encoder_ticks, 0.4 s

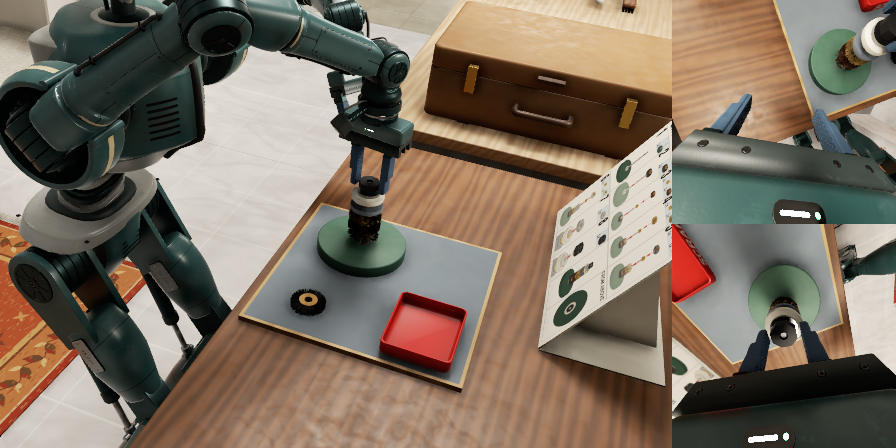R joints 133 -8 -133 79 -32 65 157, 451 50 1015, 1 0 -100, -98 21 -1, 43. L joints 120 79 -109 135 89 -67 -153, 393 239 1012, 43 -25 -87, -52 -85 -1, 85. Torso joints 360. Base. Camera 689 -942 1636, -23 79 -57, 94 34 8
3565,1960,540,2949,1687,2784,3838,43,3418,2944,810,3589,3056,1286,304,85,360,0,0,2048

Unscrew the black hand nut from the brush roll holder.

3566,1959,539,2950,1688,2783,3844,3,3418,2944,810,3589,3056,1286,304,85,360,0,0,2048
